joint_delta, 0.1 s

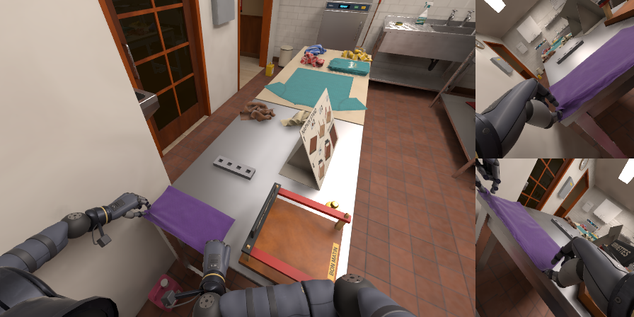R joints 36 -1 -109 94 -26 -90 100, 337 154 22, 39 12 -91, 89 21 40, 4, tips 15 34 124, 15 61 126, 6 44 71, -10 41 63, -22 40 57. L joints -28 56 4 86 137 -26 -93, 421 463 21, 37 -16 -92, -84 36 -40, 3, tips 15 -34 124, 16 -59 126, 6 -44 71, -10 -41 64, -21 -39 58. Torso joints 801. Base. Head 14 45. Camera 129 20 695, 69 17 -71, 24 -97 0

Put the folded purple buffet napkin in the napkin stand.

R500500500500500500500502t500498501i500500500m500499504r500500502l500500501 L500500500500500500500503t500503500i500498500m500500502r500501502l500500501 B500500500
